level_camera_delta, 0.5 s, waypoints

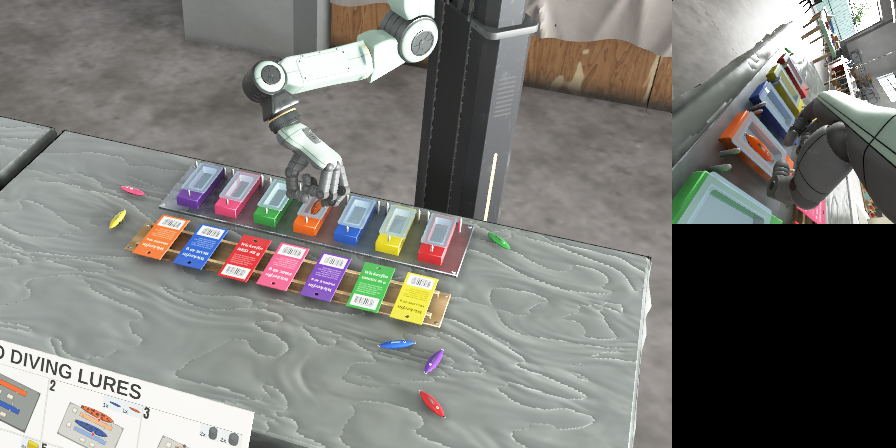R -21 1070 1407, -10 92 -38, 93 -5 -36, 12, tips 22 34 129, 23 78 131, 8 52 89, -14 48 79. Base. Camera 1113, 1 62 78, 100 -2 0

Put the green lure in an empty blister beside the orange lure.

R504482499500499500504t500497500i500503500m500500500r500500500 B500500500
